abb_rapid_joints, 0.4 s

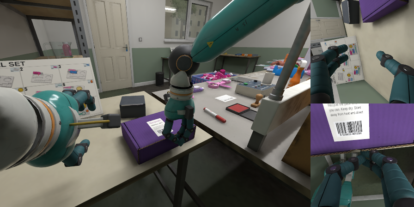R joints 96 51 -114 95 -84 51 -38, 461 -200 56, 1 -1 -100, 12 -99 1, 0, tips 0 -2 141, 12 4 146, -12 5 146. L joints 119 22 -130 127 -155 77 -33, 452 32 172, 83 -11 -54, -53 14 -84, 59, tips 0 39 146, 12 -38 147, -12 -38 146. Torso joints 485. Base. Head -20 25. Camera 195 -31 325, 85 -31 -42, -34 -94 0
T_ROB_R: MoveAbsJ [96.0,51.1,-114.0,94.8,-84.1,50.8,-37.6], vmax, fine, tool0;
T_ROB_R: g_MoveTo 0.0;
T_ROB_R: Set_thumb [0.0,-2.2,141.4];
T_ROB_R: Set_index [11.5,4.3,146.2];
T_ROB_R: Set_middle [-11.5,5.1,145.9];
T_ROB_L: MoveAbsJ [119.1,22.1,-129.7,126.7,-155.3,76.9,-32.7], vmax, fine, tool0;
T_ROB_L: g_MoveTo 59.3;
T_ROB_L: Set_thumb [0.0,38.8,145.7];
T_ROB_L: Set_index [11.5,-37.5,146.6];
T_ROB_L: Set_middle [-11.5,-37.7,146.5];
Set_torso [485.5];
Set_base [0.0,0.0,0.0];
Set_head [-20.0,25.0];

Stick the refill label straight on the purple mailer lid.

T_ROB_R: MoveAbsJ [96.3,51.5,-113.9,95.2,-84.0,51.1,-37.5], vmax, fine, tool0;
T_ROB_R: Set_thumb [0.0,-3.7,141.9];
T_ROB_R: Set_index [11.5,3.9,145.7];
T_ROB_R: Set_middle [-11.5,5.1,145.6];
T_ROB_L: MoveAbsJ [118.9,22.0,-129.8,126.8,-155.4,77.1,-32.6], vmax, fine, tool0;
T_ROB_L: g_MoveTo 59.7;
T_ROB_L: Set_thumb [0.0,38.8,145.6];
T_ROB_L: Set_index [11.5,-37.0,146.5];
T_ROB_L: Set_middle [-11.5,-37.1,146.6];
Set_base [0.1,-0.1,0.0];
